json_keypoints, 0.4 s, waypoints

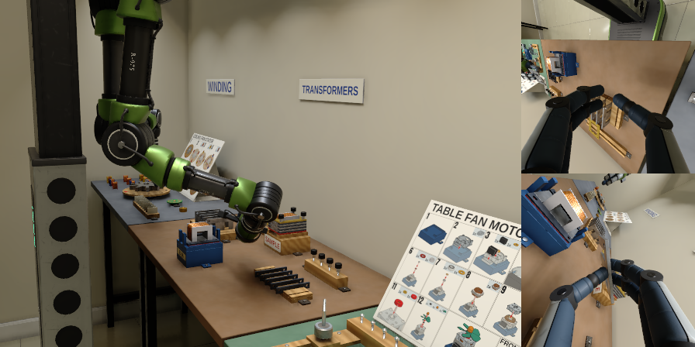R 344 -132 968, 28 95 -16, 35 5 94, 0, tips 0 -7 144, 12 7 146, -12 7 147. L 244 402 992, 0 -64 -77, 0 77 -64, 13, tips 0 16 145, 12 -14 146, -12 -14 146. Base. Camera -216 -1375 1340, 44 88 -17, 90 -44 2
{"right": {"points": [310.4, -246.0, 986.8, 340.7, -132.9, 958.7, 347.7, -131.9, 977.4], "thumb": [0.0, -7.1, 143.7], "index": [11.5, 7.5, 146.4], "middle": [-11.5, 7.4, 146.8]}, "left": {"points": [243.9, 478.6, 1083.8, 243.9, 414.1, 981.3, 243.9, 389.1, 1002.2], "thumb": [0.0, 15.6, 145.0], "index": [11.5, -14.0, 146.3], "middle": [-11.5, -14.2, 146.5]}, "base": [0.0, 0.0, 0.000]}

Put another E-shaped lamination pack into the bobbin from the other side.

{"right": {"points": [265.1, -250.7, 909.1, 266.3, -130.4, 904.7, 266.5, -131.4, 924.7], "thumb": [0.0, 20.0, 126.6], "index": [11.5, -17.6, 131.5], "middle": [-11.5, -18.6, 131.9]}, "left": {"points": [244.4, 478.9, 1083.5, 244.3, 414.1, 981.2, 244.3, 389.5, 1001.8], "thumb": [0.0, 13.9, 144.9], "index": [11.5, -13.5, 146.3], "middle": [-11.5, -13.6, 146.5]}, "base": [0.4, -0.7, 0.000]}
